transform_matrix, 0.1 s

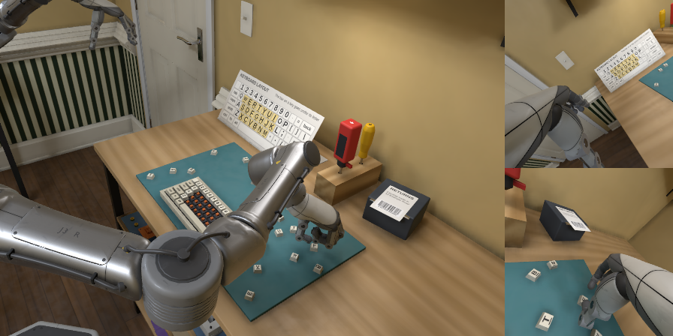R 710 -450 30, 4 -4 -100, 64 -77 6, 12, tips 16 31 122, 18 70 124, 7 47 80, -11 44 71. L 566 321 295, 0 0 -100, -100 0 0, 104, tips 9 10 133, 25 -112 135, 7 -113 135, -11 -113 131. Base. Camera 194 -836 675, 51 63 -58, 80 -60 5
right matrix: 0.770 0.637 0.045 0.710 0.638 -0.769 -0.039 -0.450 0.010 0.058 -0.998 0.030; gripper: 0.012; thumb: 0.016 0.031 0.122; index: 0.018 0.070 0.124; middle: 0.007 0.047 0.080; ring: -0.011 0.044 0.071
left matrix: 0.001 -1.000 -0.002 0.566 -1.000 -0.001 0.000 0.321 0.000 0.002 -1.000 0.295; gripper: 0.104; thumb: 0.009 0.010 0.133; index: 0.025 -0.112 0.135; middle: 0.007 -0.113 0.135; ring: -0.011 -0.113 0.131
base: 0.000 0.000 0.000

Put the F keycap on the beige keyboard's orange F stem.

right matrix: 0.779 0.626 0.032 0.704 0.627 -0.778 -0.041 -0.449 0.000 0.052 -0.999 0.026; thumb: 0.016 0.031 0.123; ring: -0.011 0.044 0.072
left matrix: 0.001 -1.000 -0.003 0.567 -1.000 -0.001 -0.002 0.321 0.002 0.003 -1.000 0.294
